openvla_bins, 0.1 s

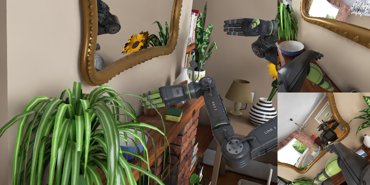R 406 -274 1503, -76 20 -62, -65 -25 72, 96, tips 15 -12 123, 21 106 124, 4 106 125, -13 107 122, -28 104 102. L 57 18 1481, -65 27 71, 74 -3 68, 96, tips 15 12 123, 21 -106 124, 4 -106 125, -13 -107 122, -28 -104 102. Camera 581, 9 -95 -29

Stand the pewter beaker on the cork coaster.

128 128 128 128 128 128 255 128 128 128 128 128 128 128 128 128 128 128 128 128 128 128 135 126 145 124 122 123 255 128 128 128 128 128 128 128 129 128 128 128 128 128 128 128
